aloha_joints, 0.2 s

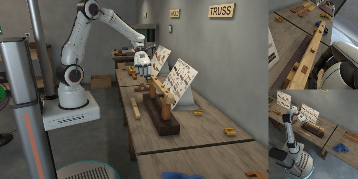R joints -20 20 103 -63 97 111, 554 32 192, 8 -5 -100, -29 -96 2, 1, tips 24 51 155, 26 82 156, 9 64 89, -14 61 79, -31 59 72. Torso joints 505. Base. Camera -18 -1046 592, 37 86 -36, 91 -41 -2
[-0.345, 0.341, 1.798, -1.093, 1.696, 1.935, 0.01, 0.024, 0.051, 0.155, 0.026, 0.082, 0.156, 0.009, 0.064, 0.089, -0.014, 0.061, 0.079, -0.031, 0.059, 0.072, 0.505, 0.000, 0.000, 0.000]

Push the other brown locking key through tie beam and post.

[-0.344, 0.342, 1.798, -1.092, 1.696, 1.935, 0.02, 0.025, 0.049, 0.155, 0.026, 0.084, 0.156, 0.009, 0.064, 0.089, -0.014, 0.061, 0.079, -0.030, 0.059, 0.072, 0.505, 0.000, 0.000, 0.000]
